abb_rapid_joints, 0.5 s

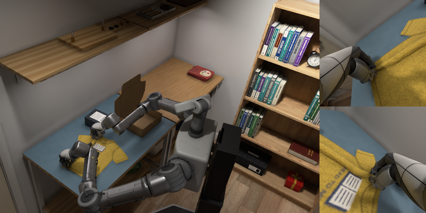R joints 57 46 -71 106 31 -78 87, 687 -162 796, 0 0 -100, 99 -17 0, 0, tips 19 50 130, 23 65 135, 6 63 134, -11 60 131. L joints 57 38 -66 95 34 -67 63, 729 95 797, 0 0 -100, -99 16 0, 0, tips 19 -49 131, 24 -63 135, 7 -60 134, -11 -58 131. Torso joints 647. Base. Camera -13 1072 2161, 19 -78 -60, -95 -31 10
T_ROB_R: MoveAbsJ [56.7,46.5,-71.1,106.4,30.8,-77.7,86.5], vmax, fine, tool0;
T_ROB_R: g_MoveTo 0.0;
T_ROB_R: Set_thumb [18.9,50.1,129.9];
T_ROB_R: Set_index [23.5,65.3,134.7];
T_ROB_R: Set_middle [6.0,63.0,134.3];
T_ROB_R: Set_ring [-10.9,60.0,131.3];
T_ROB_L: MoveAbsJ [57.4,37.7,-65.9,95.0,34.4,-67.3,63.4], vmax, fine, tool0;
T_ROB_L: g_MoveTo 0.0;
T_ROB_L: Set_thumb [18.6,-49.1,130.6];
T_ROB_L: Set_index [24.0,-63.1,135.0];
T_ROB_L: Set_middle [6.6,-60.5,134.2];
T_ROB_L: Set_ring [-10.8,-58.4,131.2];
Set_torso [646.8];
Set_base [0.0,0.0,0.0];

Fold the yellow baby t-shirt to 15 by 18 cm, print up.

T_ROB_R: MoveAbsJ [57.5,47.1,-70.4,107.5,32.1,-79.0,86.2], vmax, fine, tool0;
T_ROB_R: Set_thumb [20.9,73.0,117.7];
T_ROB_R: Set_index [21.5,44.4,126.8];
T_ROB_R: Set_middle [5.9,53.5,130.2];
T_ROB_R: Set_ring [-10.9,59.5,131.3];
T_ROB_L: MoveAbsJ [58.2,38.1,-65.3,96.0,35.5,-68.7,63.3], vmax, fine, tool0;
T_ROB_L: Set_thumb [21.6,-75.1,116.6];
T_ROB_L: Set_index [21.4,-42.2,125.8];
T_ROB_L: Set_middle [6.2,-51.7,130.1];
T_ROB_L: Set_ring [-10.9,-57.8,131.2];
